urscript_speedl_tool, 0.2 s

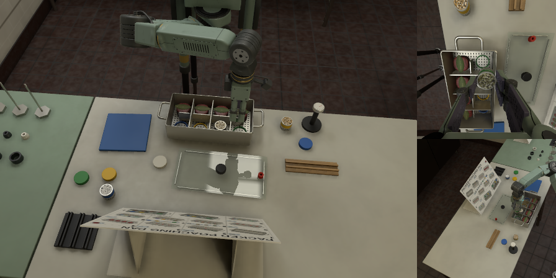R 93 786 655, -1 100 -1, -11 -1 -99, 38. Base. Camera 933, 0 82 57, 100 0 0

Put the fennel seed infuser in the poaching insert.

speedl(in_tool([0.045, -0.042, 0.028, 0.00, 0.00, 0.00]), a=5)
rq_move(181)
set_base([0.000, 0.000, 0.00])
